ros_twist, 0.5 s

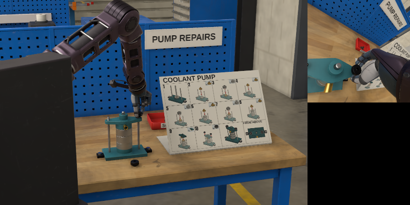R 192 -644 159, 1 0 -100, 51 -86 0, 32, tips 12 17 104, 20 61 105, 5 61 105, -8 33 54, -18 33 48. Base. Camera -1015 493 712, 67 -68 -30, -71 -70 0

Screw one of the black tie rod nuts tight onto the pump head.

twist: {linear: {x: -0.001, y: 0.001, z: -0.001}, angular: {x: -0.01, y: 0.00, z: 1.88}}
gripper: {position: 0.010}
thumb: {thumb_x: 0.002, thumb_y: 0.019, thumb_z: -0.003}
index: {index_x: -0.001, index_y: -0.013, index_z: -0.002}
middle: {middle_x: 0.000, middle_y: -0.013, middle_z: -0.002}
ring: {ring_x: 0.000, ring_y: 0.000, ring_z: 0.003}
little: {little_x: 0.002, little_y: -0.002, little_z: 0.002}
cmd_vel: {linear: {x: 0.000, y: 0.000}, angular: {z: 0.000}}
